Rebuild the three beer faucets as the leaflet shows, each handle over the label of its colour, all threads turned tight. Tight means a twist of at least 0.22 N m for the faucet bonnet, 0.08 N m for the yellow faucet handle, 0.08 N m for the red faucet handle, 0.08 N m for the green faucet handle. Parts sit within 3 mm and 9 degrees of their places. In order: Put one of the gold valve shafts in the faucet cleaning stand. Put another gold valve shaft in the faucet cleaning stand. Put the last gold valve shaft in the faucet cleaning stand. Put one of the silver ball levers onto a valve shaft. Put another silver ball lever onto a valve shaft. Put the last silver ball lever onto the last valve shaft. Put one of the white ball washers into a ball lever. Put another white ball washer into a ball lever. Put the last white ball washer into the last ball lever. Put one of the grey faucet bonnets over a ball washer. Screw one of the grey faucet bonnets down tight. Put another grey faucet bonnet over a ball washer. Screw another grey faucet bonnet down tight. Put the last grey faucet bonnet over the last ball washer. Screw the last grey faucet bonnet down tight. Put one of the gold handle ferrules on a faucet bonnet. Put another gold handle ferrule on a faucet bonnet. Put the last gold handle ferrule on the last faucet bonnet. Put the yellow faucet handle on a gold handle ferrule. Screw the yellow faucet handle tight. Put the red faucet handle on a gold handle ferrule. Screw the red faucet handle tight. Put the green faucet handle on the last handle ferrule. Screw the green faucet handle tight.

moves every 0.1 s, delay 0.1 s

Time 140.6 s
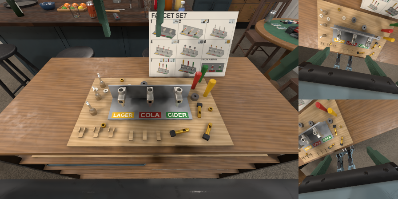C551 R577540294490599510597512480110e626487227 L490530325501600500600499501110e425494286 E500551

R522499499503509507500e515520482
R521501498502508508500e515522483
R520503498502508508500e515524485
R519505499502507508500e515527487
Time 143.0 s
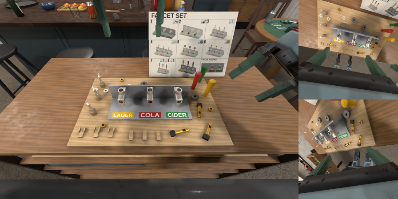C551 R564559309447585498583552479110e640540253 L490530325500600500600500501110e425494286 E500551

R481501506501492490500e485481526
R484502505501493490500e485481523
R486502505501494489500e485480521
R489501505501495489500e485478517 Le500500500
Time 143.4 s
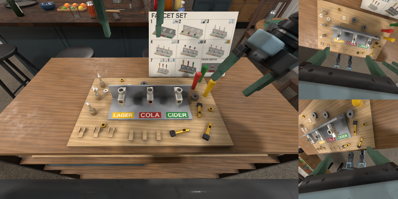C551 R556560311461592494592539490110e633533265 L490530325500600500600500501110e425494286 E500551

R492500505502496489500e485477514
R494500504502496489500e485478512
R496499504502497489500e487479509
R498498504502498490500e488481507
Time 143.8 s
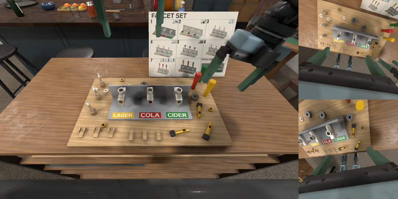C551 R552560313477597494597523497110e626522271 L490530325500600500600500501110e425494286 E500551

R499497504503498491500e488480505
R500499504502499491500e489483504
R501498504502499492500e490484503
R501498503502499494500e492486501
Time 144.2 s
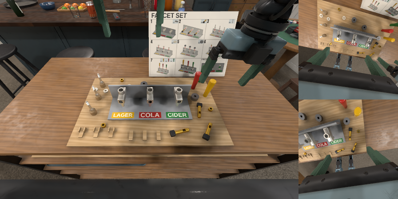C551 R552559315491600497600509500110e621514274 L490530325500600500600500501110e425494286 E500551

R501498502502500495500
R502499502501500495500
R501498502e495492500
R501499501501500498500
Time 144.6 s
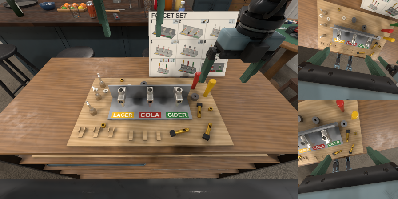C551 R552559316498600499600502500110e617510275 L490530325500600500600500501110e425494286 E500551

hold
hold
hold
R499493499500501500500 L498493500
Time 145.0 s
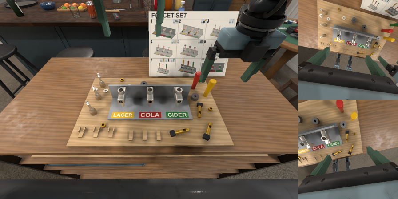C551 R553558316500600500600500500110e617508274 L490530325501600500600499501110e425494286 E500551

R496487498500504500460 L494486498500500500460
R489496494500512500460 L480491494500500500460
R482512489500520500460 L465502490500500500460
R477524486500526500460 L453511488500500500460e451504488
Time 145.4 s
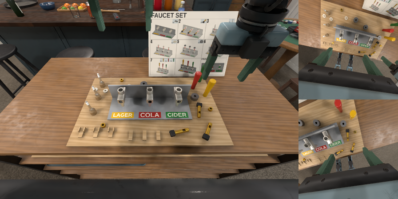C551 R550555315500600500600500492087e615506275 L486526324500600500600500501094e422493285 E500551

R475529484500530500466 L447516486500500500460e448507485
R474531483500531500500 L446518484e447513483
R474532484500531500500 L447518484e449516480
R474532484501531501500 L447517485e452518477
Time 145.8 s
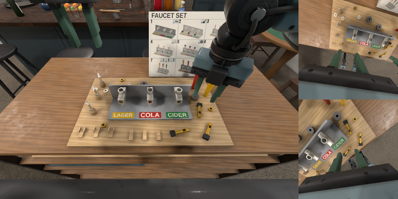C551 R538569307500600500584500446039e610506279 L461534317501600501600499501040e400497278 E500551

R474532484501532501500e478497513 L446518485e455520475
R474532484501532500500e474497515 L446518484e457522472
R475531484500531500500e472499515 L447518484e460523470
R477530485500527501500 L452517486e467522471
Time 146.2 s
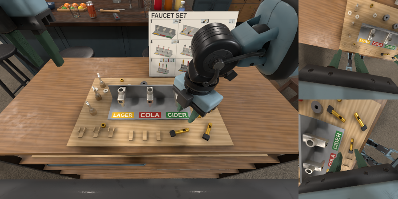C551 R527584300500600500549500413039e600504285 L437542310501600501600499501040e379506267 E500551

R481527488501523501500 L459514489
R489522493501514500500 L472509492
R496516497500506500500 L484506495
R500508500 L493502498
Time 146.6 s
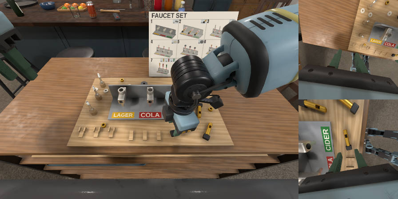C551 R520595295500600501523500403039e589506291 L422547305501600501600499501040e367514256 E500551

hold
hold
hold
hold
